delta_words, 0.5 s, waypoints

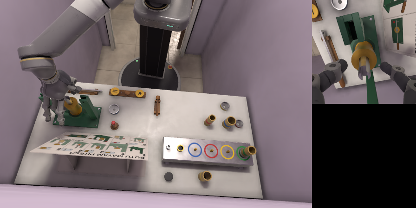R -325 764 364, 0 100 0, -31 0 -95, 65, tips 0 -45 176, 30 106 170, 0 43 178, -30 107 170. Base. Camera 1771, 7 90 42, 100 -8 0

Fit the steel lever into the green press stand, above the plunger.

R up 44 tipaway 0 open 6t500497500i500517488m500503500r500517487 B500500500
